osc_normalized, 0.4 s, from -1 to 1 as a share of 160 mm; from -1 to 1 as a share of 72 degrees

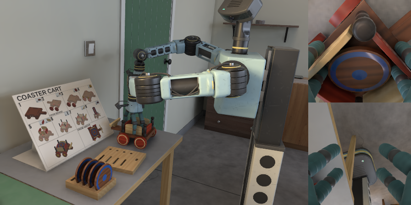R 561 -224 158, 1 -1 -100, -30 -95 0, 47, tips 19 -32 131, 19 32 131, -19 31 131, -19 -31 131. L 479 60 72, 0 0 -100, 69 -72 0, 87, tips 19 51 131, 19 -51 131, -19 -52 131, -19 52 131. Base. Camera 91 1117 533, 26 -92 -28, -96 -28 5

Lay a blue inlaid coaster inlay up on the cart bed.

[0.000, 0.000, 0.000, 0.000, 0.000, 0.000, 0.16, 0.000, 0.000, 0.000, 0.000, 0.000, 0.000, 0.000, 0.000, 0.000, 0.000, 0.000, 0.000, 0.000, 0.000, 0.000, 0.000, 0.000, 0.000, -0.68, 0.000, 0.025, 0.000, 0.000, -0.021, -0.001, 0.000, -0.026, 0.004, 0.000, 0.022, 0.007, 0.000, 0.000, 0.000]
